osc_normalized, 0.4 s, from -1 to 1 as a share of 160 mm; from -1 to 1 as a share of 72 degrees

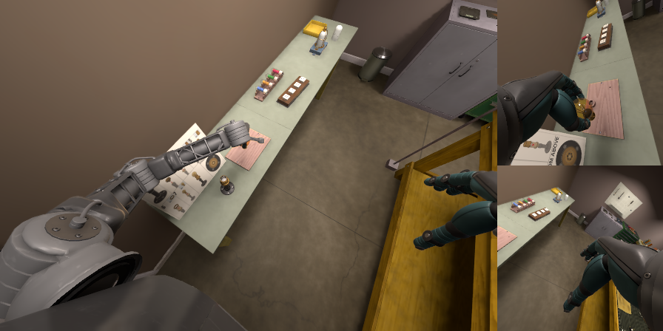R 421 -184 1467, 0 0 -100, 100 0 0, 96, tips 15 -12 123, 21 106 124, 4 106 125, -13 107 122. L 556 295 1098, 0 0 -100, -85 -53 0, 44, tips 15 -17 124, 23 -75 126, 6 -76 125, -11 -43 56. Base. Camera 210 35 1746, 35 24 -91, 57 -82 0

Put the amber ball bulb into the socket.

[0.000, 0.000, 0.000, 0.000, 0.000, 0.000, -1.00, 0.000, 0.000, 0.000, 0.000, 0.000, 0.000, 0.000, 0.000, 0.000, 0.000, 0.000, 0.000, 0.000, 0.000, 0.000, 0.000, 0.000, 0.000, 0.39, 0.000, 0.000, 0.000, 0.000, 0.000, 0.000, 0.000, 0.000, 0.000, 0.000, 0.000, 0.000, -0.266, -0.007, 0.000]
